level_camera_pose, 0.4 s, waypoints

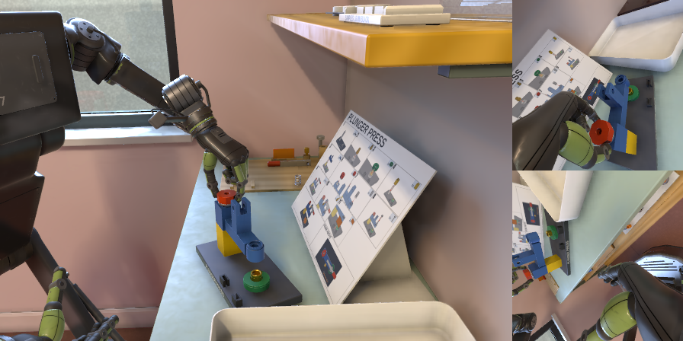R -270 402 498, 6 -17 98, 44 89 13, 96, tips 15 -12 123, 21 106 124, 4 106 125, -13 107 122, -28 104 102. L -70 351 758, 0 100 0, -88 0 48, 22, tips 15 -21 124, 15 -73 125, 7 -43 74, -10 -40 66, -21 -39 60. Base. Camera 504, -1 37 93, 100 3 0
R433601374506483598544589513096t500500500i500500500m500500500r500500500l500500500 L483588439500600500412500548022t500500500i500500500m500500500r500500500l500500500 B500500500

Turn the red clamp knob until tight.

L483588439500600500423500564005t500489498i501512498m500500496r500500497l501500497
